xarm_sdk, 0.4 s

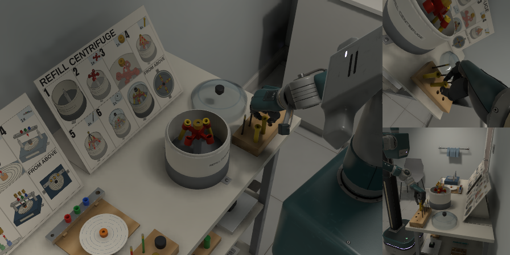R 484 -346 97, 11 -32 -94, 94 35 -1, 5, tips 15 33 124, 16 61 125, 7 43 72, -10 40 64, -21 39 57. Base. Camera -114 509 1169, 49 -47 -74, -68 -73 1
arm.set_servo_cartesian([483.9, -345.8, 97.1, -179.7, 19.6, 110.9])
arm.set_gripper_position(42)
arm.move_thumb(15.1, 32.5, 124.1)
arm.move_index(15.6, 61.2, 125.1)
arm.move_middle(6.6, 43.4, 71.8)
arm.move_ring(-9.9, 40.3, 64.0)
arm.move_little(-21.1, 39.2, 57.4)
base.move(0.0, 0.0, 0.0)

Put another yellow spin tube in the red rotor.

arm.set_servo_cartesian([484.2, -346.3, 143.0, -179.7, 19.6, 110.9])
arm.set_gripper_position(0)
arm.move_thumb(16.1, 38.5, 122.6)
arm.move_index(16.3, 55.5, 123.6)
arm.move_middle(6.6, 43.4, 68.0)
arm.move_ring(-9.8, 40.3, 59.4)
arm.move_little(-20.8, 39.7, 53.8)
